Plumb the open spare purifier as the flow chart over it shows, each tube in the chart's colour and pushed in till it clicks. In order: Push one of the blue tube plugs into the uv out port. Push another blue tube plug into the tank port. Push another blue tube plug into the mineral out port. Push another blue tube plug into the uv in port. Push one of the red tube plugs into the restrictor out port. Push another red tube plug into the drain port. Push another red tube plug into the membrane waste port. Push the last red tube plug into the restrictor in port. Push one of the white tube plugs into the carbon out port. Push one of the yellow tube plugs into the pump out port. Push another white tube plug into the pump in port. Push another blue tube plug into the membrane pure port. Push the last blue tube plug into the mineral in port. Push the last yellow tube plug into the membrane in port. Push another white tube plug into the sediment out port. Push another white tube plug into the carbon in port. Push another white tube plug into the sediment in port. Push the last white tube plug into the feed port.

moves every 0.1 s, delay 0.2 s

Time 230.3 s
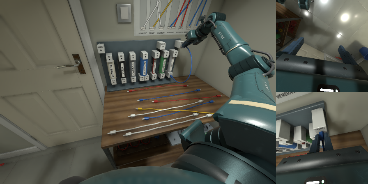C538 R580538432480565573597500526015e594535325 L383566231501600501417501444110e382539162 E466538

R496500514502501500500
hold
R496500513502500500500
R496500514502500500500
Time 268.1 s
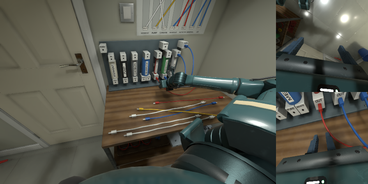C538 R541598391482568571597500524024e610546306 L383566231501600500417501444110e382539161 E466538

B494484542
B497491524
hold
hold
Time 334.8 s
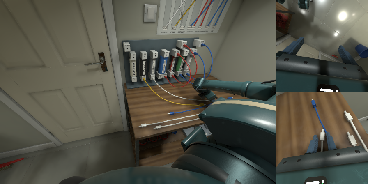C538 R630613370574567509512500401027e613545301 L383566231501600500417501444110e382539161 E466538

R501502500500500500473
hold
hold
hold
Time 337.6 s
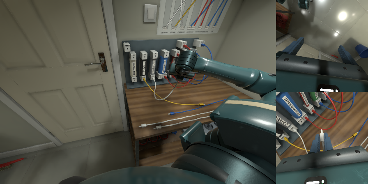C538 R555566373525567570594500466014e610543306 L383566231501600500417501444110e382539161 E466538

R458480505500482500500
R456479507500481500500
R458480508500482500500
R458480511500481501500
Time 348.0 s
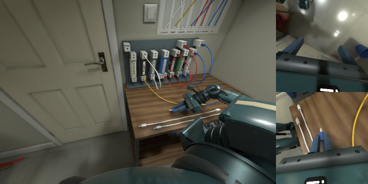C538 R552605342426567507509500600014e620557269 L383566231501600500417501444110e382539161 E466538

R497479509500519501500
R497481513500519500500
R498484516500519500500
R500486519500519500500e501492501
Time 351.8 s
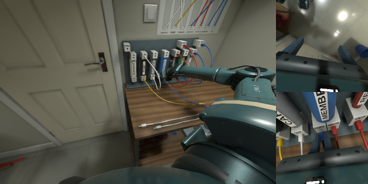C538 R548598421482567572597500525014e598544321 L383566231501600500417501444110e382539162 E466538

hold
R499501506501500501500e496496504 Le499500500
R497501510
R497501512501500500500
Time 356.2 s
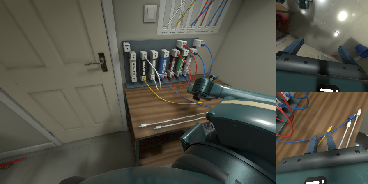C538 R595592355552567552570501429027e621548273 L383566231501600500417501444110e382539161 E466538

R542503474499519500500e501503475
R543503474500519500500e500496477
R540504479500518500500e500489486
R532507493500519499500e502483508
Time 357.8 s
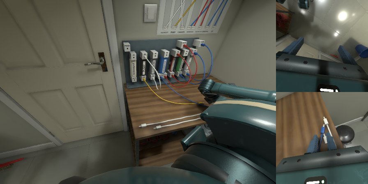C538 R626605351574567508511500401027e619545283 L383566231501600500417501444110e382539161 E466538

R518518501500508499500
R513518500500505499500
R508515500500502500500e499502503
R504508500e499504502
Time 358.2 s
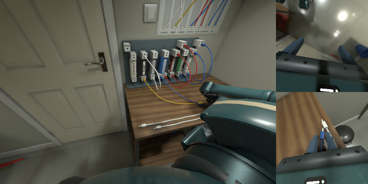C538 R634612351575566499499500400027e618545287 L383566231501600500417501444110e382539161 E466538

hold
hold
R500500500500500500474
hold
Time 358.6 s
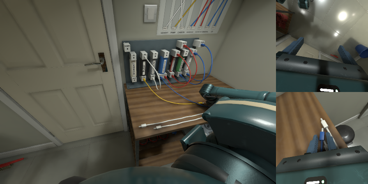C538 R635615351575567498498500400027e618547288 L383566231501600500417501444110e382539161 E466538

hold
hold
hold
hold
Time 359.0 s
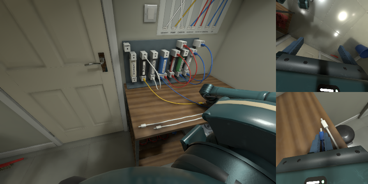C538 R635615351574567498498500400014e618546288 L383566231501600500417501444110e382539161 E466538

R498490501500499500500
R494479504500498500500
R491473507500493500500
R490473510500487500500
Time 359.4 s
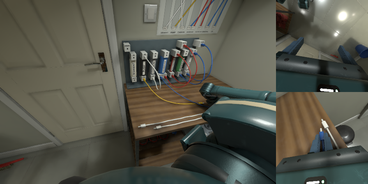C538 R634612351574567499499500400014e618546288 L383566231501600500417501444110e382539161 E466538

R490473512500483500500
R489474514500482500500e503499487
R489475515500481499500e503501486
R488475516500481499500
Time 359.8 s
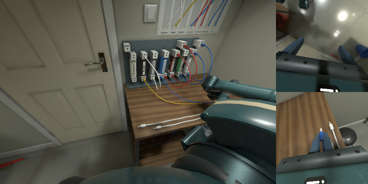C538 R629599357572567516522500402014e620545281 L383566231501600500417501444110e382539161 E466538

R488475516500481500500
R488476516500481500500
R488477517501481500500
R487477518501481500500
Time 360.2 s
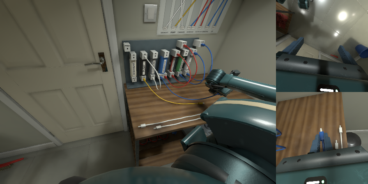C538 R625589363567567533545500411014e620545278 L383566231501600500417501444110e382539161 E466538

R487477518500480500500
R487477518500480500500e501504493
R487477518500481500500
R487477518500481500500
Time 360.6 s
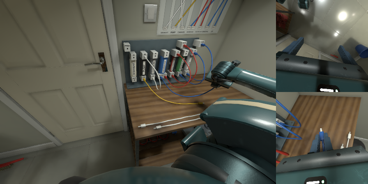C538 R619580370554567551569500428014e621544274 L383566231501600500417501444110e382539161 E466538

R487478518501481500500
R487478518501481500500
R487478519500481500500
R487478520500480500500
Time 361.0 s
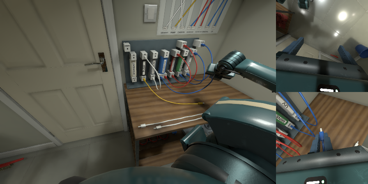C538 R613569379536566566588500452014e621545274 L383566231501600500417501444110e382539161 E466538

R487479520500480500500
R487479520501481500500
R487480521501480500500e497503517
R487481522500480500500
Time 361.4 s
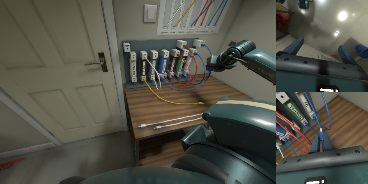C538 R607560388515566573598500480014e620544279 L383566231501600500417501444110e382539161 E466538

R488482523500481500500
R488484525501481500500
R489490529501481500500
R489495534500482499500
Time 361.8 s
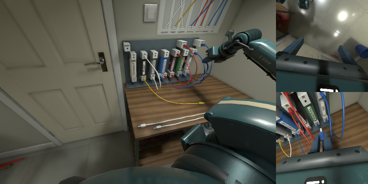C538 R602552398494566575600501508014e618544288 L383566231501600500417501444110e382539162 E466538

R489501542500488499500
R488505547
R489507545
R492506538
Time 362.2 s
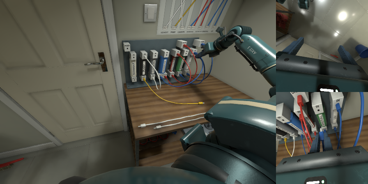C538 R597551415480566572597501526014e610541305 L383566231501600500417501444110e382539161 E466538

R494503529
R496501520
R498500510500500500500
R500500503
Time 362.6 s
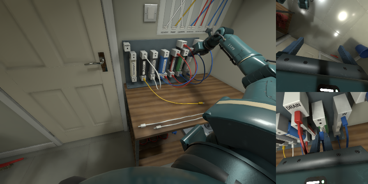C538 R594553428481566572597500526014e602540317 L383566231501600500417501444110e382539161 E466538

hold
hold
R500501502
R500501505501501500500
R499500507
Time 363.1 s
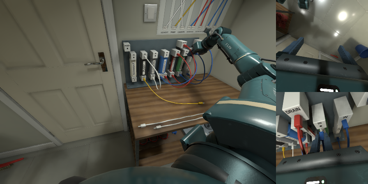C538 R594553429481566572597500526014e601540318 L383566231501600500417501444110e382539161 E466538

R498500507
R498500508
R497500509
hold
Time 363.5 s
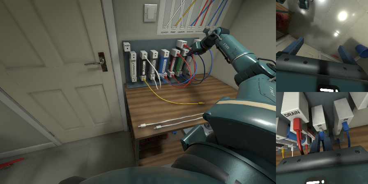C538 R593553432481566573597500525014e598539321 L383566231501600500417501444110e382539162 E466538

hold
R499501505
hold
hold
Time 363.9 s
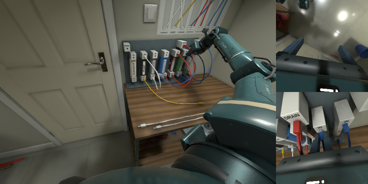C538 R593553433481566572597500525014e597539322 L383566231501600500417501444110e382539162 E466538

hold
R497501508502500500500
R496501512
R496501513
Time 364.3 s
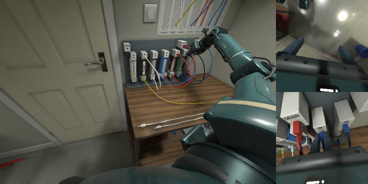C538 R593553433481566573597500525014e597539322 L383566231501600500417501444110e382539162 E466538

R495501514
R495501514
R495501515
hold
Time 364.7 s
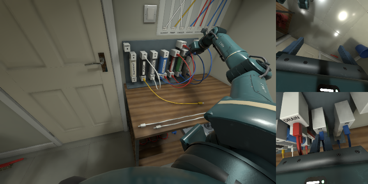C538 R593553435481567572597500526014e594538325 L383566231501600501417501444110e382539162 E466538

R495501515502501500500
R494501516
hold
R494501515503500500500
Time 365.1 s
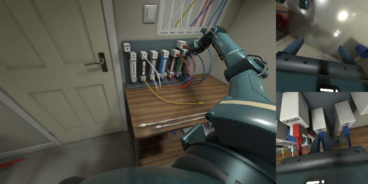C538 R593553435481568570597500525014e593538326 L383566232501600501417501444110e382539162 E466538

R494501515502500500500
hold
R495501514
R497501507505501501500
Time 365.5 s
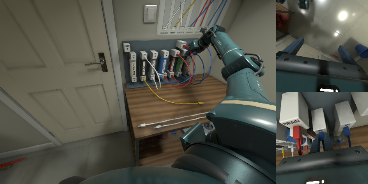C538 R593553436482570569597500525014e590537328 L383566232501600501417501444110e382539163 E466538

R499501499506501501500
R499501497
hold
R498500498500499500500
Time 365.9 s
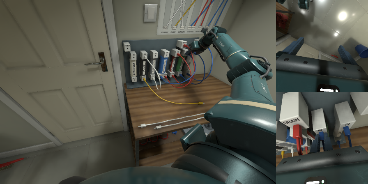C538 R593553434482566573597500524014e596539323 L383566231501600500417501444110e382539161 E466538

hold
R499500498500499500513
R499500499
R501499498
R503495492
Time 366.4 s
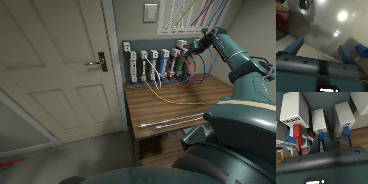C538 R592553434482566573597499524017e596539323 L383566231501600500417501444110e382539161 E466538

R505490483
R507488471
R509490462
R511493456
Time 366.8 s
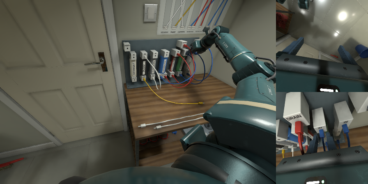C538 R594551431482565573597499525027e599539320 L383566231501600500417501444110e382539161 E466538

R512495451e527508458 Le500500499
R511498448500501500500e525511455
R510502450500504501500
R507507458499510501500
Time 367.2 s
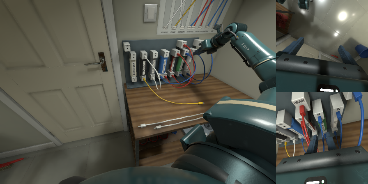C538 R599547410482565574597499524027e614543299 L383566231501600500417501444110e382539161 E466538

R504509467499515500500
R502513473499518500500
R501516475499519500500e505504477
R500517477499518500500
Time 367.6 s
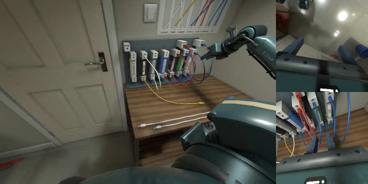C538 R601550393494565576600500508027e619545283 L383566231501600500417501444110e382539162 E466538

R499519478499518501500
R498522480499518501500
R497522481499518500500
R496524482499519500500
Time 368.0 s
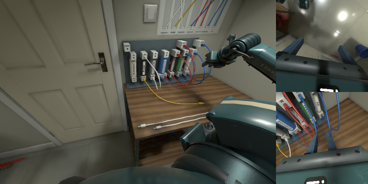C538 R601557384512566574599500484027e620546277 L383566231501600500417501444110e382539161 E466538

R496524484500519501500
R495525486500518501500
R495526486499519500500
R495526486499519500500e496500517
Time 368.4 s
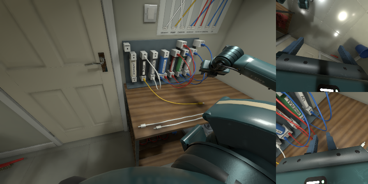C538 R600567376532566568591500458027e621544276 L383566231501600500417501444110e382539161 E466538

R495526487499518501500
R495526488499518501500
R495527488500519500500
R495527488500519500500
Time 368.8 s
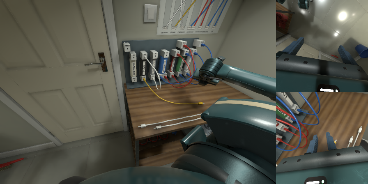C538 R598578370548567557576500435027e620544282 L383566231501600500417501444110e382539161 E466538

R496526488500518501500
R497527488499518501500
R497526489499518501500
R498524491500516500500
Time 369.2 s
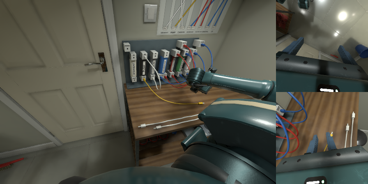C538 R596589365562567541555500417027e617543292 L383566231501600500417501444110e382539161 E466538

R499522493500513500500
R501520495500509500500
R503517497500506501500
R502511498
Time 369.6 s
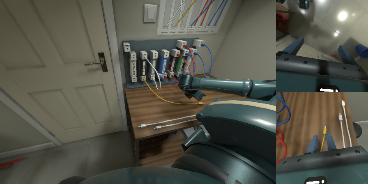C538 R595601361570567524533500405027e612543302 L383566231501600500417501444110e382539161 E466538

hold
R500500500
hold
R502501501
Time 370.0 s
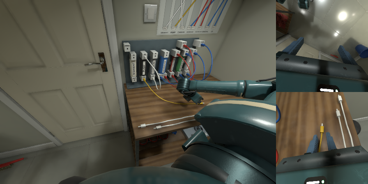C538 R596605360570568522529501404027e612543303 L383566231501600500417501444110e382539161 E466538

R509505503500500499500
R517511505
R521516507
R520519507
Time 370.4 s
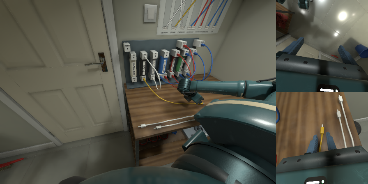C538 R599606361571567522529500404027e612543302 L383566231501600500417501444110e382539161 E466538

R514517504e499502501
R508514502500500499500e498503502
R503508501e498502501
Re499500500
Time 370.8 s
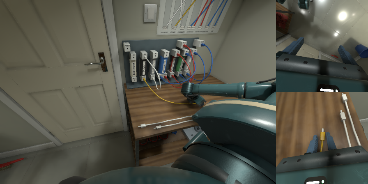C538 R606613363571567522529500404027e612543302 L383566231501600500417501444110e382539161 E466538

hold
R500500500500500500474
hold
hold
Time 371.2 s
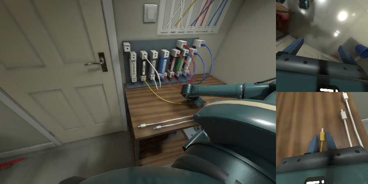C538 R606615363572566522529500404024e612543302 L383566231501600500417501444110e382539161 E466538

hold
hold
hold
R497490500
R493479501500498501500
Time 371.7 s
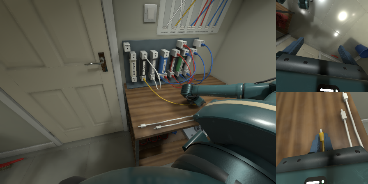C538 R606615363572566522529500404014e612543302 L383566231501600500417501444110e382539161 E466538

R489470501500494501500
R486466502500489500500
R482464503500485499500
R479464504500483500500e506501486
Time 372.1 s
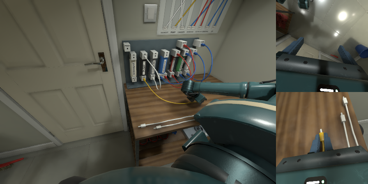C538 R603605364569567526535500406014e614542298 L383566231501600500417501444110e382539161 E466538

R477463505500481500500e506503486
R477463506500481500500e504503489
R476464506500481500500
R476465506500481500500
